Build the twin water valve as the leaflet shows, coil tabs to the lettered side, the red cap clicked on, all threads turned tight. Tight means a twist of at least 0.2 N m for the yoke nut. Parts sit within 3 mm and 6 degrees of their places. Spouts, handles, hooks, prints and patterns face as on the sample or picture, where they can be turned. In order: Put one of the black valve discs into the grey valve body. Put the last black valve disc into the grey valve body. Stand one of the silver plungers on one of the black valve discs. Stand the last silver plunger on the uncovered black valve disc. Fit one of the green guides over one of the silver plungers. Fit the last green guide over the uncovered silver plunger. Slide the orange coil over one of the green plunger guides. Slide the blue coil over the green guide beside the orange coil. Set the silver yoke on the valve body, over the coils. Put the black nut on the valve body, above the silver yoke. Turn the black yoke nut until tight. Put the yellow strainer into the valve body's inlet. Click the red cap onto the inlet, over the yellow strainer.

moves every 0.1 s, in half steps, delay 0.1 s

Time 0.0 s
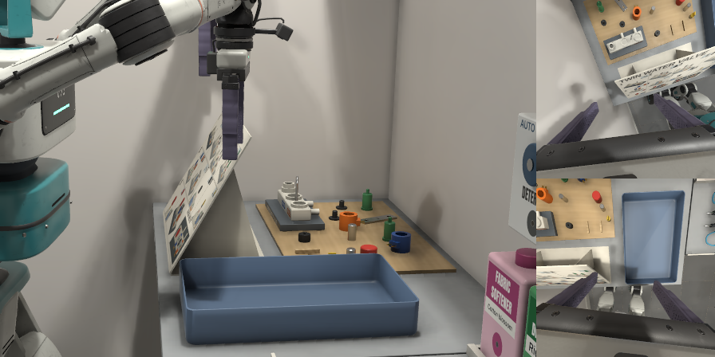C514 R490581617500600500496500400128e459525549 L471561736500600500496500400128e450506665

hold
E495490
E483465
E468433
E457407
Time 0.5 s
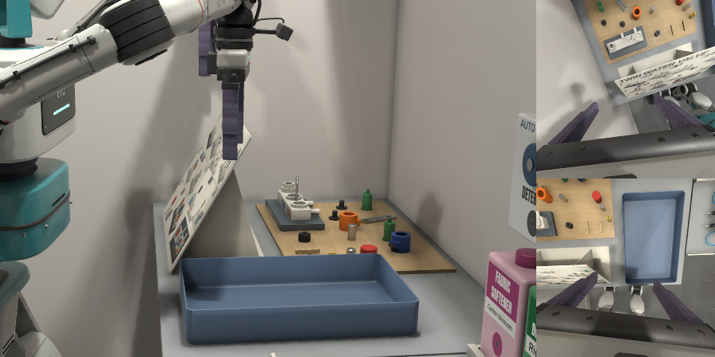C514 R490581617500600500496500400128e459525549 L471561736500600500496500400128e450506665

E453399
E459412
E472442
hold
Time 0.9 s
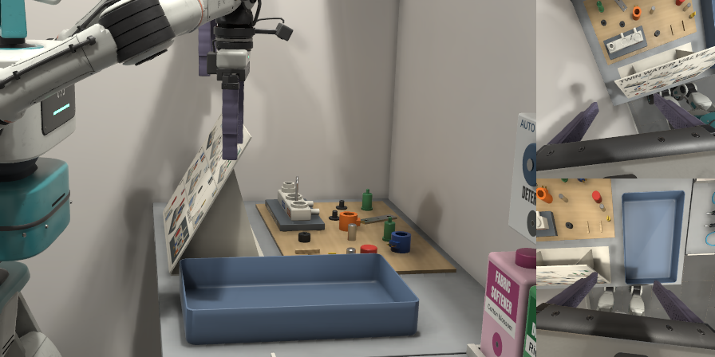C514 R490581617500600500496500400128e459525549 L471561736500600500496500400128e450506665

hold
hold
hold
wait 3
R500492500e500492500 L500492500e500492500
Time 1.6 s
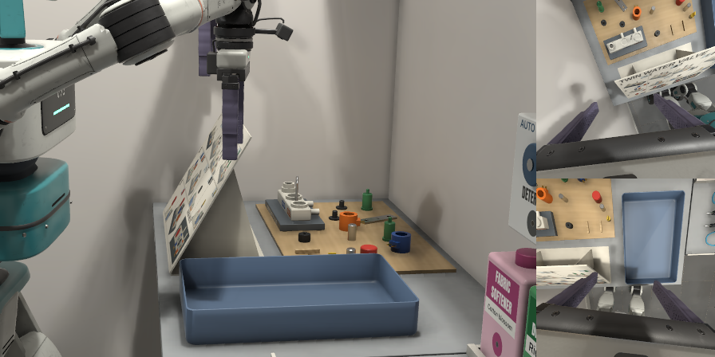C514 R490581617500600500496500400128e459525549 L471561736500600500496500400128e450506665

R500476500e500476500 L500476500e500476500
R500460500e500462500 L500460500e500462500
R500450500e499456502 L500450500e499456502
R500450500e499456502 L500450500e499456502
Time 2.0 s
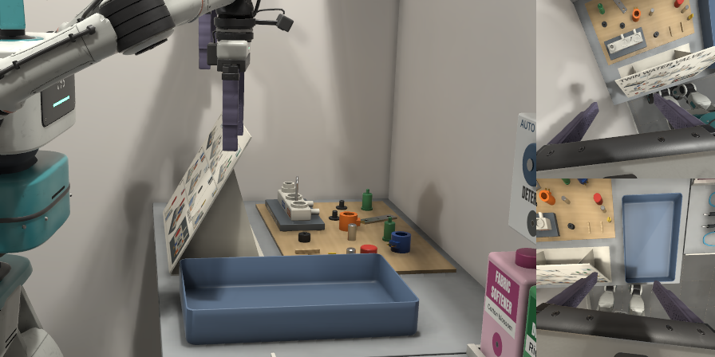C514 R490576617500600500496500400128e459520549 L471556736500600500496500400128e450502665

R500454500e499456502 L500454500e499458502
R500462500e500460500 L500462500e500460500
R500478500e503468499 L500478500e501466496
L500494500
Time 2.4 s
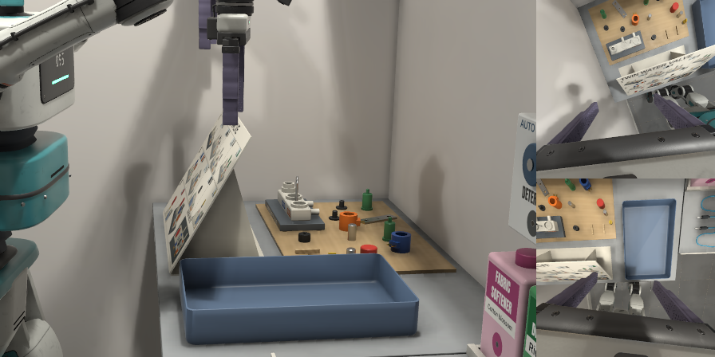C514 R490567617500600500496500400128e458511550 L471547736500600500496500400128e450492665

hold
hold
hold
hold
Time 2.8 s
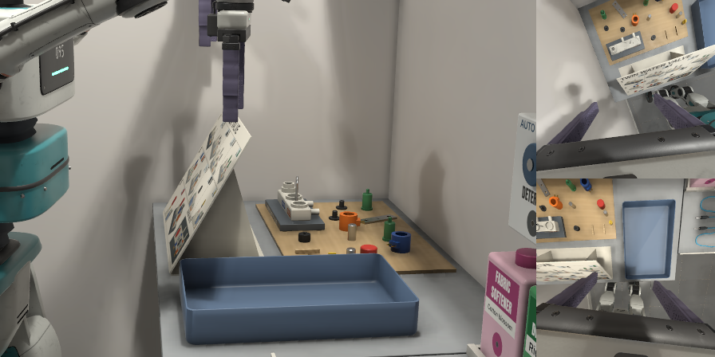C514 R490565617500600500496500400128e459509549 L472545736500600500495500400128e450490665

B500500498
B502500490
B505500478
B508500466
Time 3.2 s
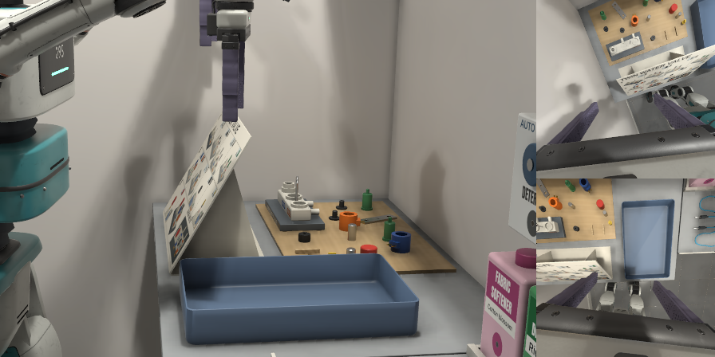C514 R490565616500600500494500400128e458509548 L473545735500600500494500400128e451490664

L503500497 B510500455
R500500498 L503500497 B512499445
B514499437
R501500496 B515499431
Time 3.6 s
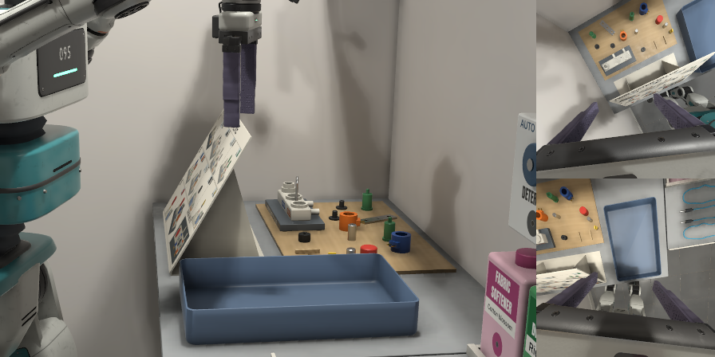C514 R493565601500600500481500402128e453509538 L492545721500600500481500402128e461490654

L502498498 B516499427
B517499424
B517499424
B516499426
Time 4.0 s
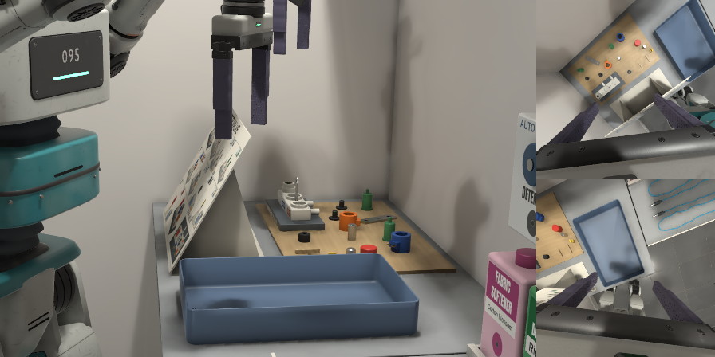C514 R494565578500600500463500407128e441509522 L517545696500600500463500407128e474490634

B515499430
B514499436
B512499444
B510499453
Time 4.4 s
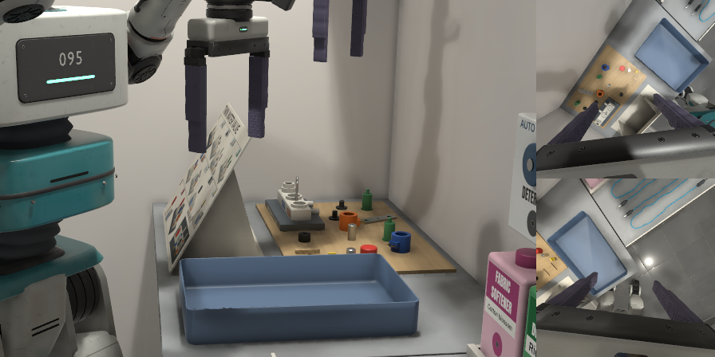C514 R489565550500600500441500419128e426509510 L540545659500600500441500419128e482490612

L499500503 B508500463
B506500474
R501500504 L500500504 B503500486
L500500504
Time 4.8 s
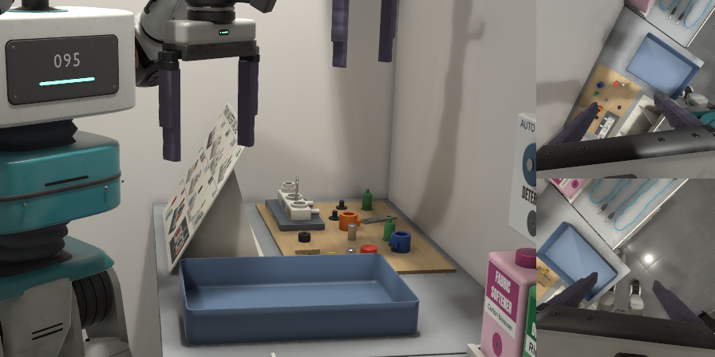C514 R484565537500600500432500427128e417509505 L547545639500600500432500427128e485490599

hold
hold
hold
hold
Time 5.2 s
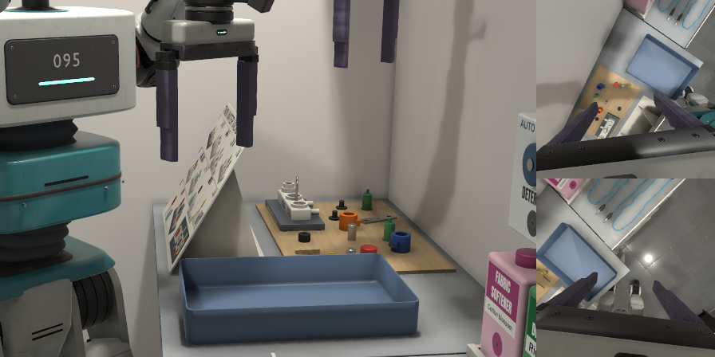C514 R484565536500600500432500427128e416509505 L548545639500600500431500427128e485490599

L499500503
B500500499
L500500504 B500500498
R499500498 L500500504500498500500 B500500496
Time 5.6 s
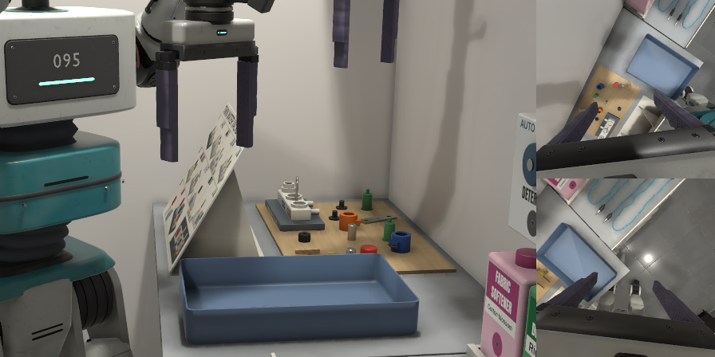C514 R484565536500600500431500427128e416509505 L548545639500600500431500427128e485490599

R497500497 L498500505 B500500495
R496500495500502500500 L498500505 B500500494
L498500510500498500500 B500500493
R498500496 L499500512 B500500491
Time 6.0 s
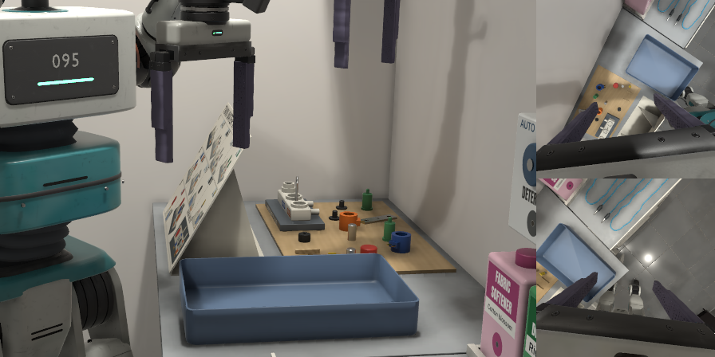C514 R482565535500600500430500429128e414509505 L548545638500600500431500428128e485490598

R497500497 L498500514500498500500 B500500490
R496500495500502500500 L497498517500496500500 B500500489
L496498520500496500500 B500500488
R498500496 L495500522500496500500 B500500487
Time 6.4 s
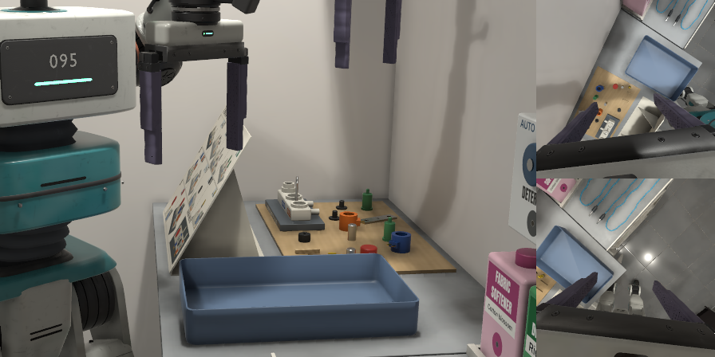C514 R480565531500600500427500431128e410509504 L548545636500600499430500428128e486489596

R496500497 L495500525502496499500 B500500486
R496500497 L495500525502494499500 B500500485
R496500497500502500500 L493500526500494500500 B500500484
L494500531500494500500 B500500483
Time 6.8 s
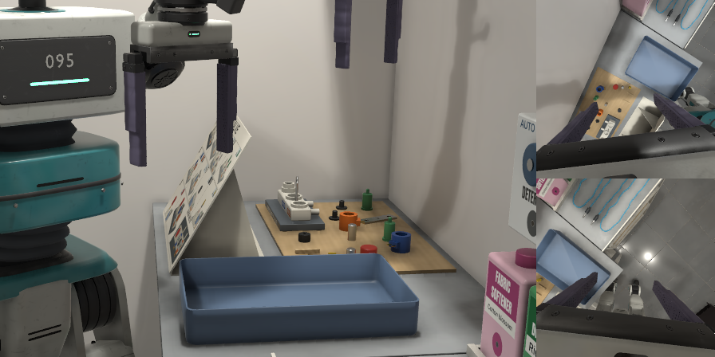C514 R476565527500600500424500435128e405509503 L548545635501600500430500429128e486489594

R499500498 L495500532500494500500 B500500482
R498500497 L494500533500494500500 B500500482
R496500498 L494500536500494500500e506490518 B500500481
R497500499500502500500 L492500537500492500500e504488518 B500500480
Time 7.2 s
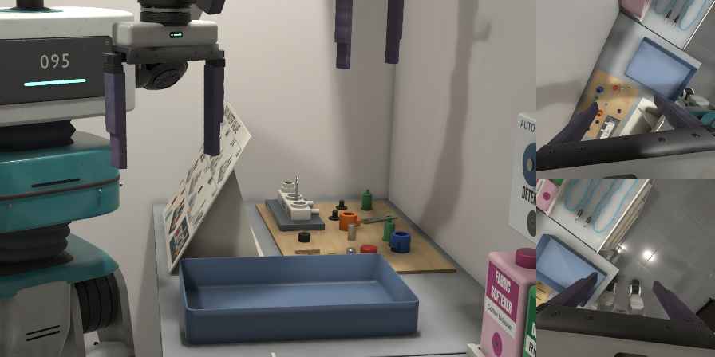C514 R471565523500600500420500440128e399509502 L549545634501600500429500429128e487488592

R497500499 L491500539500492500500 B500500479
R498500497 L490500540501492502500 B500500478
L492500542501492502500 B500500478
R499500498 L492500545500492500500 B500500478
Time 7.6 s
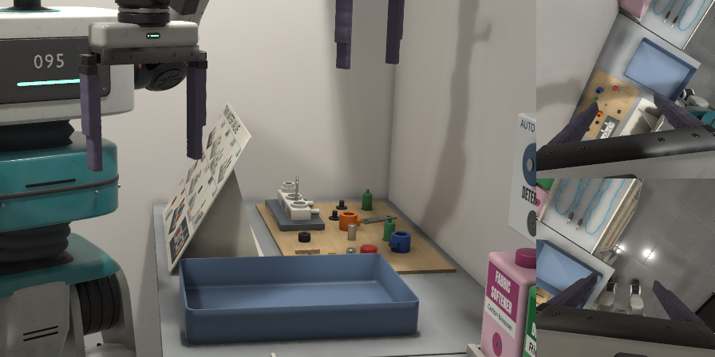C514 R465565518500600500416500446128e392509502 L549545633500600500429500430128e487486590

L491500546500492500500 B500500477
R497500500 L492500546500492500500 B500500476
L492500545502490499500e506490521 B500500476
L489500547502490499500 B500500476
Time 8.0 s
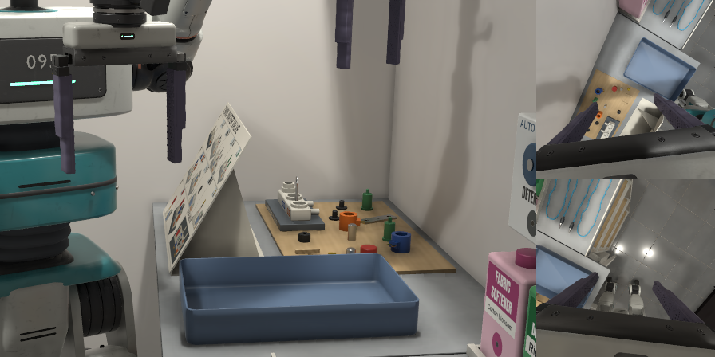C514 R458565514500600500412500452128e384509503 L549545632500600499428499430128e489484588

L489500549500490500500 B500500476
R500500500500502500500 L491500550500490500500 B500500476
L493500549500490500500 B500500476
R499500499 L492498549500492500500 B500500475
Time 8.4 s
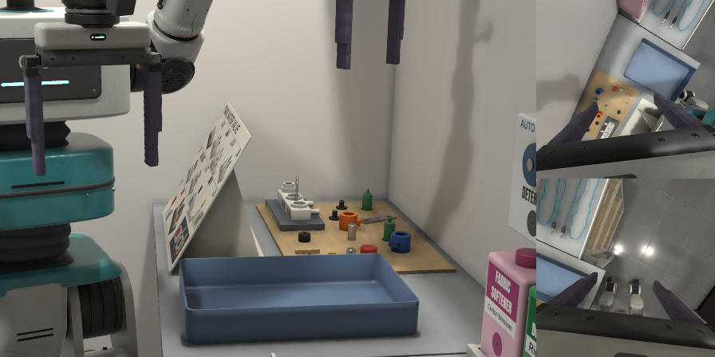C514 R451565510500600500409500458128e376509504 L549545632500600499429500430128e489482586

L490500549501492501500e508490526 B500500475
L491500550501490501500 B500500475
L492500550500490500500 B500500476
R501500501 L491500551501490499500 B500500476
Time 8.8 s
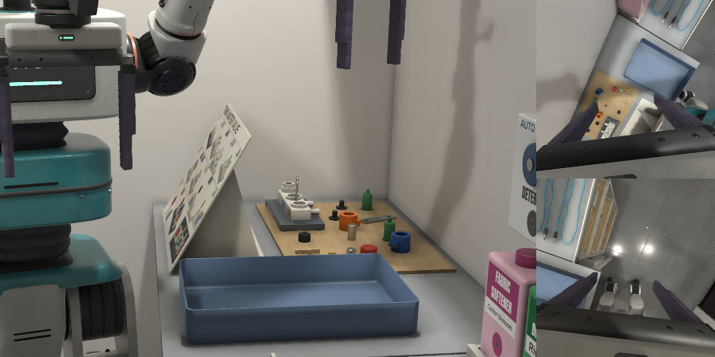C514 R444565506501600500406501466128e368509506 L549545632500600499428500431128e491480585

L491500550501490498500 B500500476
L490500549500490500500 B500500477
L489500548500490500500e509492528 B500500477
R502500501 L491500547502492501500e507492526 B500500478
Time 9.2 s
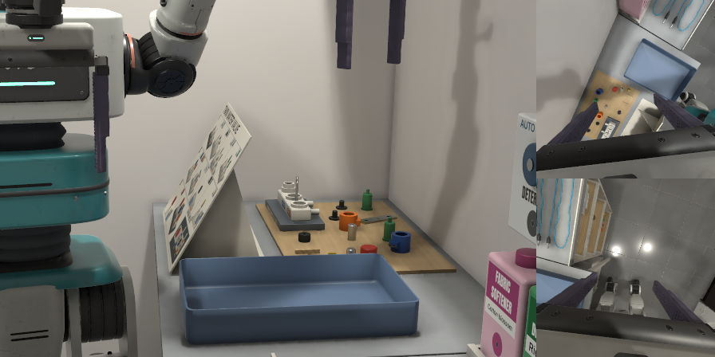C514 R435565503501600500404501473128e361509509 L549545632501600499428500430128e492479583

R502500501500498500500 L491500546502492501500 B500500478
L493500547500490500500 B500500479
L492500546500490500500 B500500479
R502500501 L491500545500492500500 B500500480
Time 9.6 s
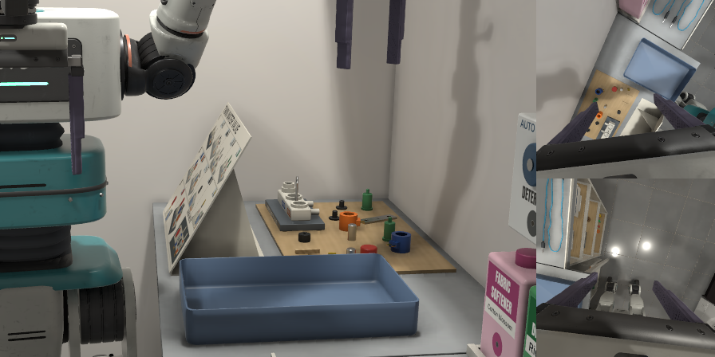C514 R428565501501600500402501479128e354509512 L549545632500600499429500430128e492478583

L491500542501492498500 B500500481
R503500499 L493500541501492498500 B500500481
R504500500 L493500538502492501500e506494525 B500500482
L492500537502494501500e506494525 B500500483
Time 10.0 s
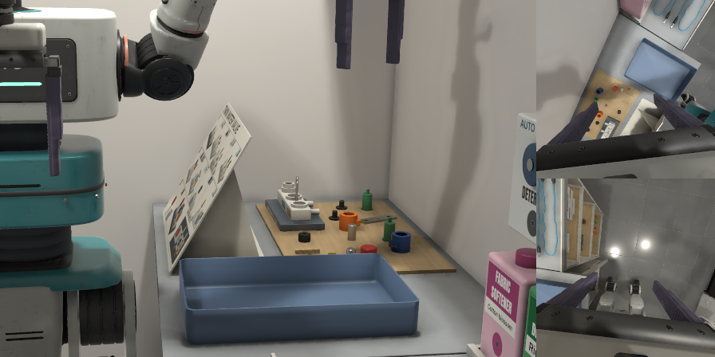C514 R422565499501600500401501485128e349509515 L549545633501600499429500430128e493477582

R502498501500498500500 L492500537500494500500 B500500484
R503498499 L494500536500494500500 B500500485
R504500500 L494500533500494500500 B500500486
L495500531500494500500 B500500488
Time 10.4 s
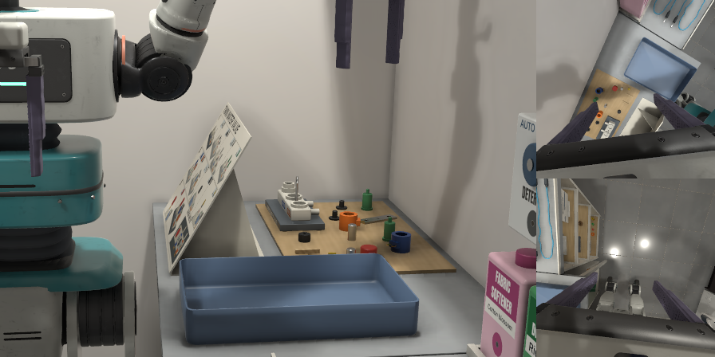C514 R417565498501600500401501489128e345509517 L549545633500600500429500430128e494476582

R504500502 L496500529500494500500 B500500489
R504500502500498500500 L495500527500494500500 B500500489
R504500500 L496500522 B500500490
R504500500 L495500520502496501500 B500500492
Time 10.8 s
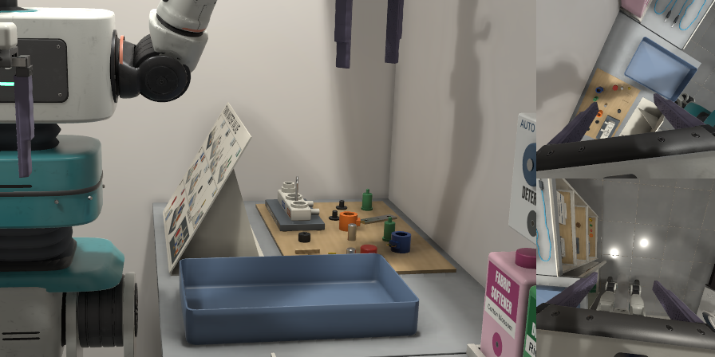C514 R414565498501600500400501492128e343509519 L549545634500600499430500429128e495476582

R504500500 L495500520502496501500 B500500493
R504500500500498500500 L498500519500496500500 B500500494
R504500502 L498500514 B500500495
R504500502 L497500512500498500500 B500500497
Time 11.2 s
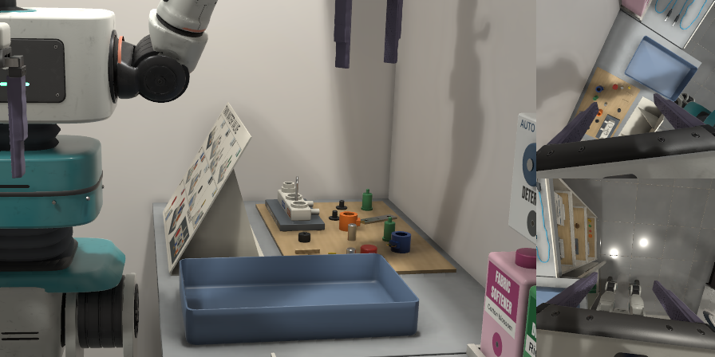C514 R413565498501600500400501494128e342509521 L548545635500600500430500429128e495476582

R504500500 L498500510e496496509 B500500498
R504500500 L500500511500498500500
R504500502500498500500 L499500513500496500500
R504500500 L498500505 B498500502
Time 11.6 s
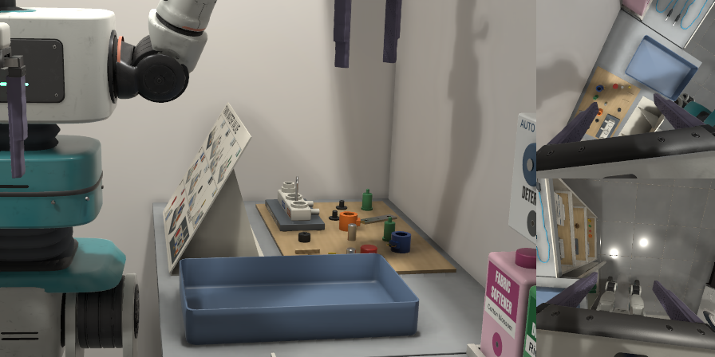C514 R413565498501600500400501494128e342509521 L548545636500600500430500428128e495476584

R506500501 L501500494 B497500504
R507500503500498500500 L501500487 B496500506
R506500501 L502500481500502500500 B494500508
R506500501500498500500 L503500475 B493500510
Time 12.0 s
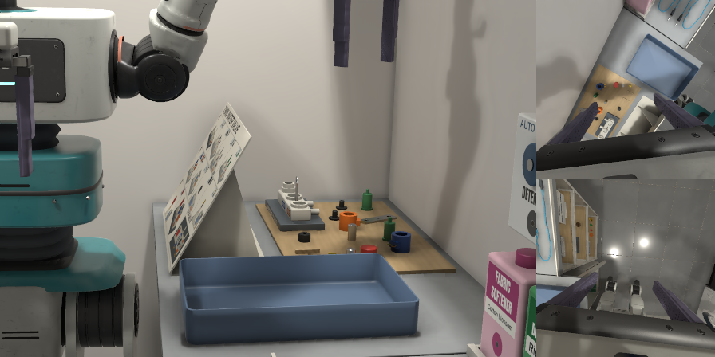C514 R415565499501600500400501492128e344509521 L548545639500600500432500427128e495476585

R505500503 L505500471500504500500 B492500511
R506500501500498500500 L506500463500504500500 B491500513
R506500501 L507500454500504500500 B489500514
R506500501 L508500453500506500500e487502473 B488500516
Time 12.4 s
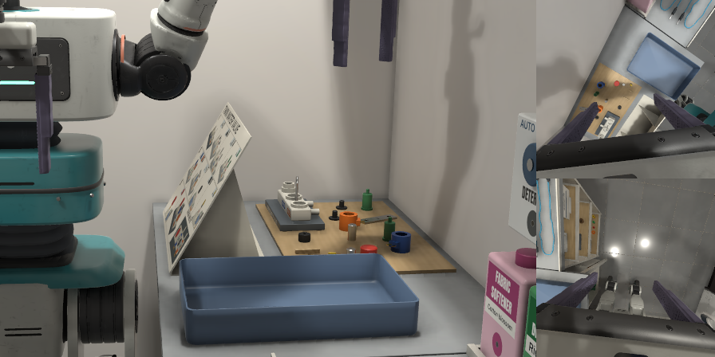C514 R420565504500600500401500487128e348510523 L547545641500600500433500426128e495476587

R505498503500498500500 L509500448500506500500e484502474 B488500517
R504500502 L509500444498506499500 B487499518
R504500500 L510500437498506499500 B486499519
R504500500 L510500434500506500500 B486500521
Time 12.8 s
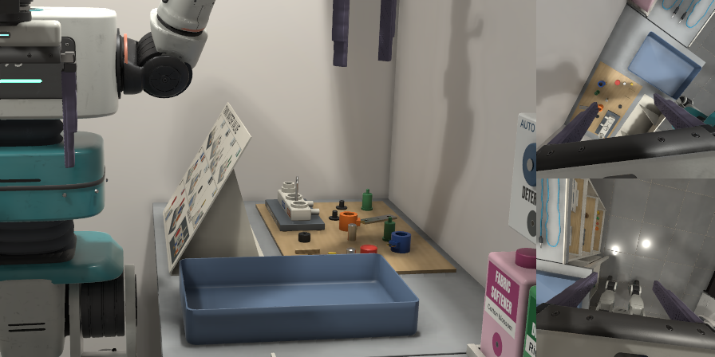C514 R425565510500600500402500481128e353510526 L547545642500600500433500425128e492477591

R505500503500498500500 L512500433500508500500 B485500522
R504500500 L515500429498508499500e484506469 B484500522
R502500501 L513500428497508501500e482506469 B484500522
L512500424499510502500e484510466 B484500522
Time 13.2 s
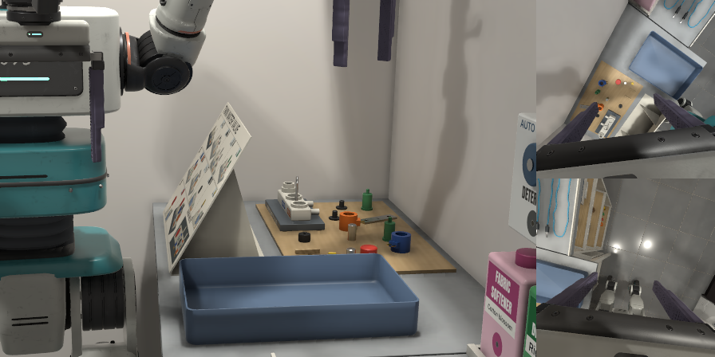C514 R432565518500600500403500474128e359510530 L547545644500600501434501425128e490480595

L514500420500510500500 B483499523
R501500498 L514500422500508500500 B483499523
L512500422498508499500 B484500523
L514500423498510499500e485512471 B484500523
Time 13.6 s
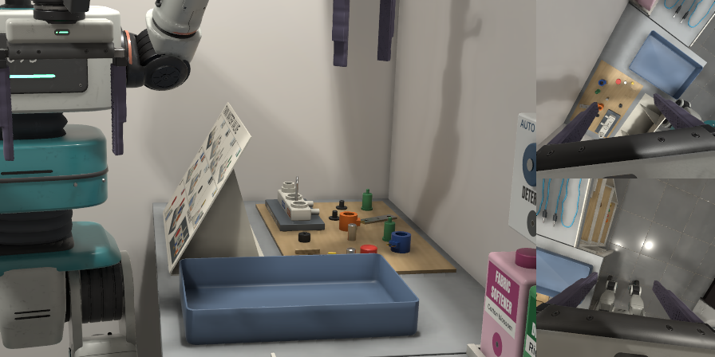C514 R438565529500600500406500467128e364510535 L547545644500600501434500425128e487483600

L515500423500510500500e484510475 B484500523
L514500423499508502500 B484499522
L512500424497508500500 B485499521
R498500499 L512500426498510499500 B485500520
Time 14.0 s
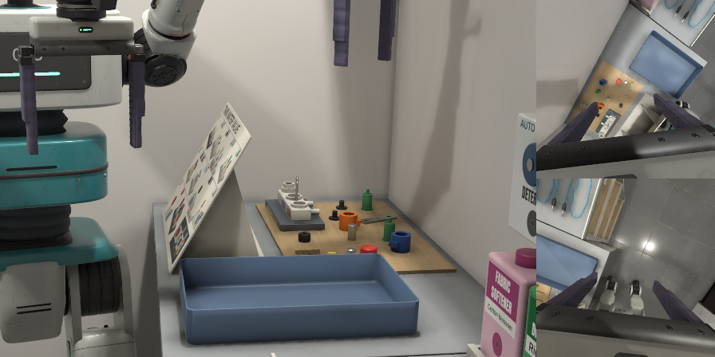C514 R443565539500600500408500460128e368510540 L548545645500600500435500424128e484486606

L511500429500510500500 B486500520
R499500499 L512500435500508500500e490510482 B487500519
R496500499500502500500 L510500438500506500500e490506485 B488500517
R494500497 L508500438499506499500 B488500516
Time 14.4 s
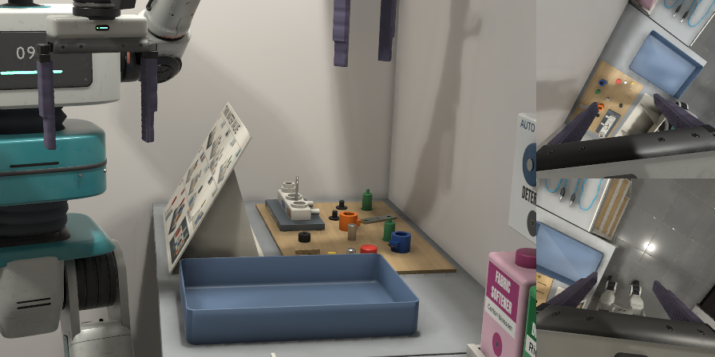C514 R446565548500600500411500454128e372510544 L548545645500600501434500425128e481489611

R496500496 L508500442499508499500 B489500515
R496502498 L507500449500508500500 B491500513
R496502498500502500500 L507500452499506501500 B492500511
R496500496 L506500456499506501500 B493500510
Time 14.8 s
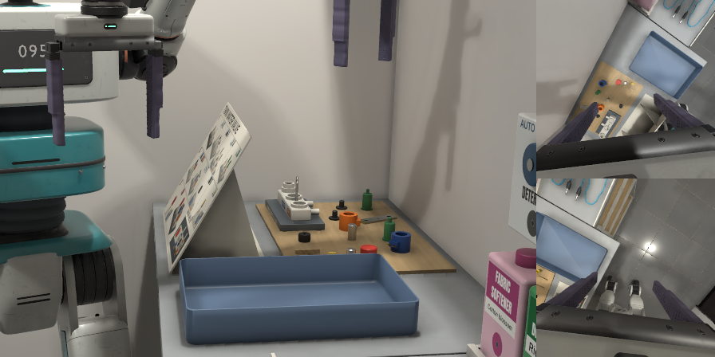C514 R447565554500600500413500451128e373510547 L548545644500600500433501425128e479491616

R494500497 L503500465 B494500508
R495500497 L502500472499504499500 B496500506
R495500494500502500500 L501500477 B497500504
R495500494 L501500480500502500500 B498500503
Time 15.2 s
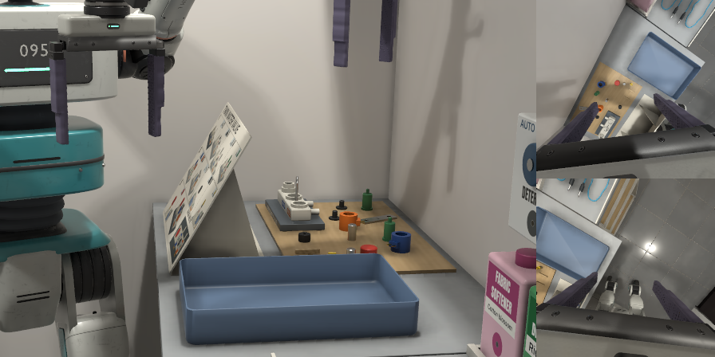C514 R447565558500600500413500450128e373510548 L548545642500600500433500426128e478493619

R495500497500502500500 L501500486500502500500
R496500498 L501500492500502500500
R496500498500502500500 L500500494
hold
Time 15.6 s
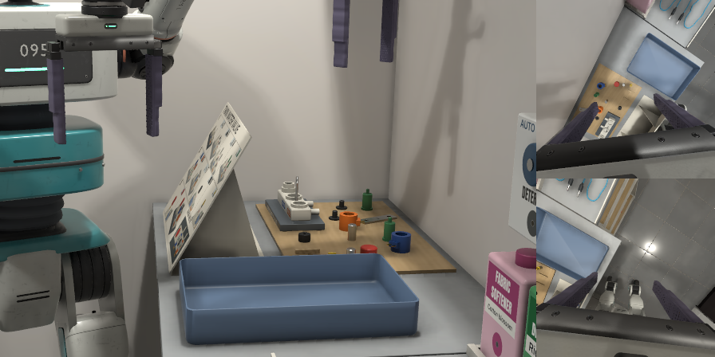C514 R446565557500600500413500451128e372510548 L548545640500600500432500427128e477494619

hold
E501500
L500500500 E513508
E539524
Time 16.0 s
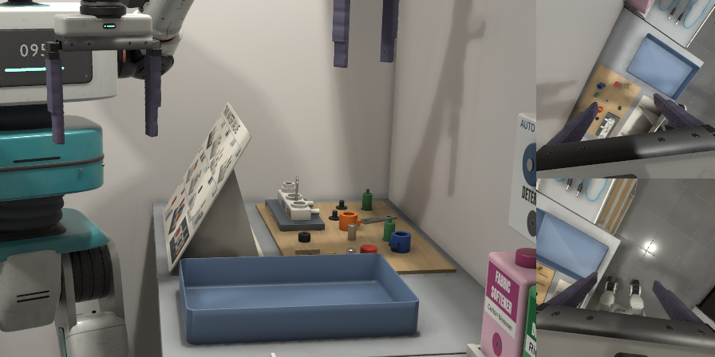C514 R446565557500600500413500451128e372510548 L548545640500600500432500427128e477494618

E572544
E599561
E611569
E604564
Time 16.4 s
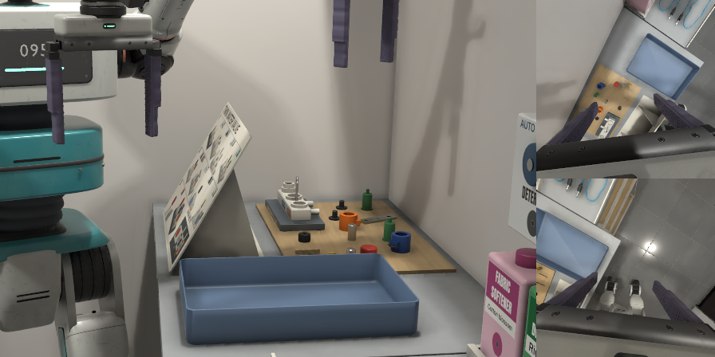C514 R446565557500600500413500451128e372510548 L548545640500600500432500427128e477494618

E578548
hold
hold
hold
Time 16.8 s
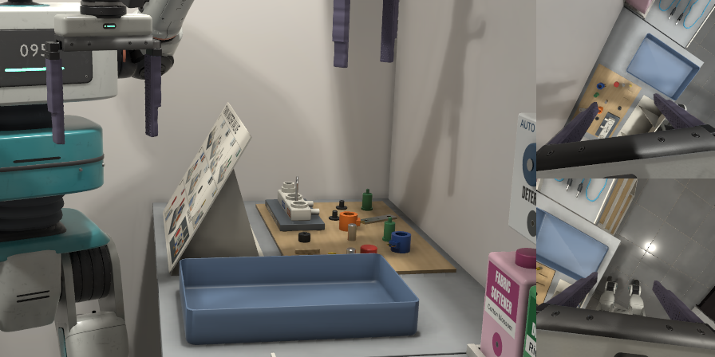C514 R446565557500600500413500451128e372510548 L548545640500600500432500427128e477494618

hold
hold
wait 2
L499510512500500500460
L500522526500500500460
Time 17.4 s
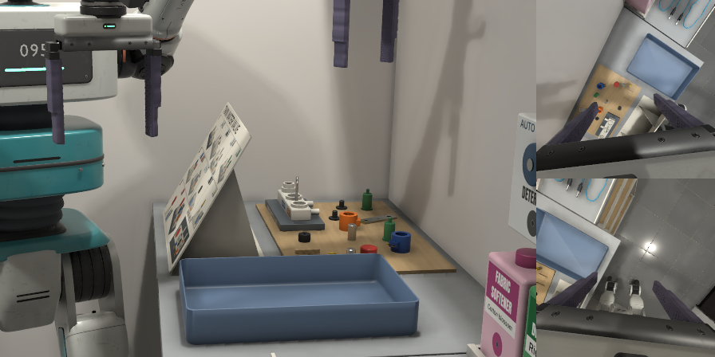C514 R446565557500600500413500451128e372510548 L548545640500600500432500427128e477494618

L499542548500498500460
L498558566500498500460
L499568578500498500460
L499572582500496500460e529504516
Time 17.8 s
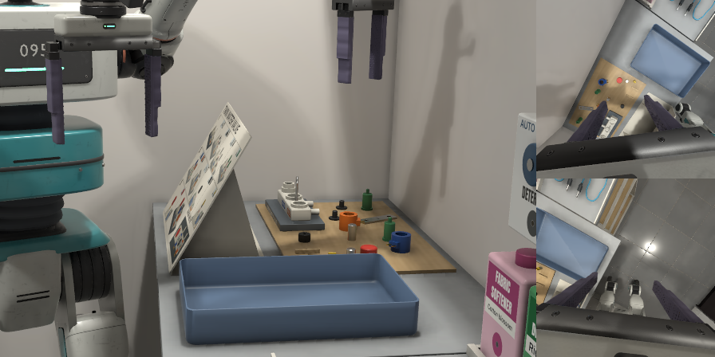C514 R446565557500600500413500451128e372510548 L547556651500600499432500426074e479495619

L497572584502496500465e533504520
L497572584502496500500e537508524
L497574582502496500500e544512529
L499574582502496500500
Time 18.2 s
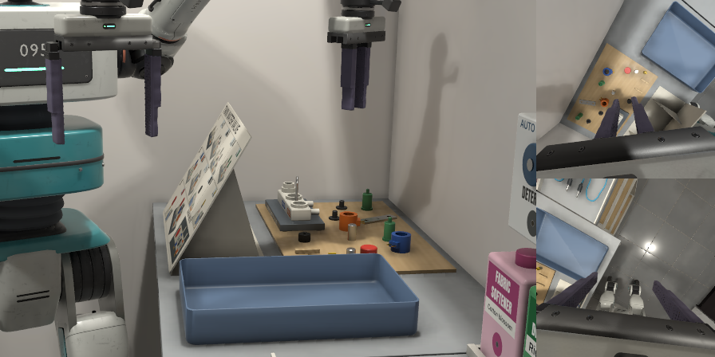C514 R446565557500600500413500451128e372510548 L547570668500600500434500424028e487496623

L499572584500496500500
L497572584500496500500
L497572584502496500500
L497572582502496500500
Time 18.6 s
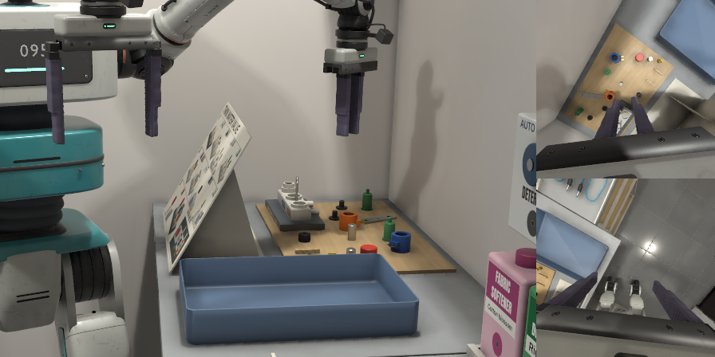C514 R446565557500600500413500451128e372510548 L546588688499600499437499422028e498499633

L499572582500496498500e548520565
L499572584502496498500e544522571
L497572584502496500500
L497572582
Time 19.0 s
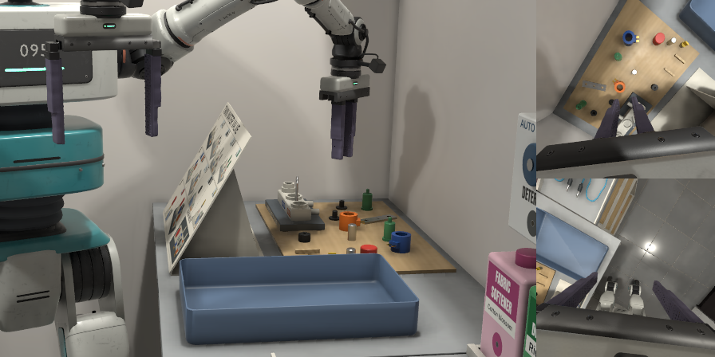C514 R446565557500600500413500451128e372510548 L546605707500600500440499420028e509505647

L499578576502498498500
L500586566502498498500
L499590548
L500588532
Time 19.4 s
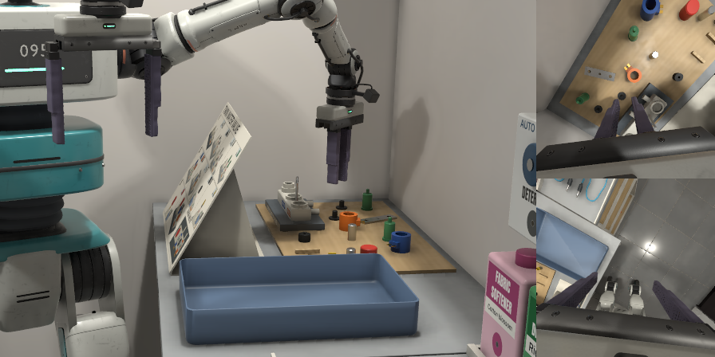C514 R446565557500600500413500451128e372510548 L545623723499600500441500420028e517514663

L499568516
L500542506
L500518500
hold
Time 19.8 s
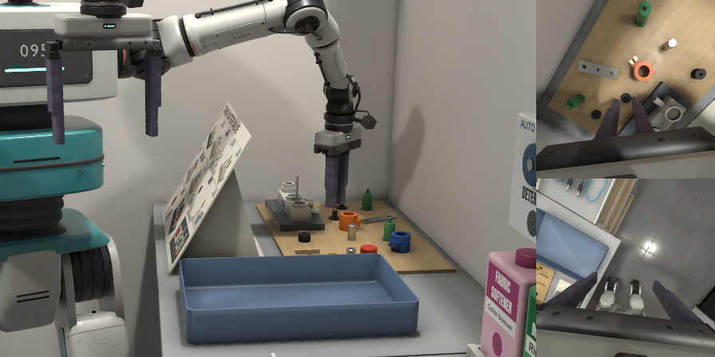C514 R446565557500600500413500451128e372510548 L545636726500600500441500420028e520522671

hold
hold
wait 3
L502510500498498500500
L502520500
